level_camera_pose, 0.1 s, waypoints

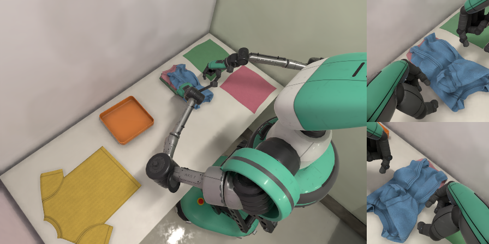R 227 898 734, -11 98 -18, -86 -1 50, 20, tips 15 23 124, 15 71 125, 6 44 74, -10 41 66, -21 39 60. L 123 902 619, 21 97 11, 47 0 -88, 20, tips 15 -23 124, 15 -71 125, 6 -43 74, -10 -41 66, -21 -39 60. Base. Camera 992, 9 88 46, 100 -10 0
R557725433489598482414499550020t500500500i500500500m500500500r500500500l500500500 L531725405521597511547500412020t500500500i500500500m500500500r500500500l500500500 B500500500

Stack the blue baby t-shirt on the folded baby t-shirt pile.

R557725433488598482414498550015t500505499i500495499m500499499r500500498l500500499 L531726405521597512547501412016t500496499i500505499m500499500r500500499l500500499 B501500500
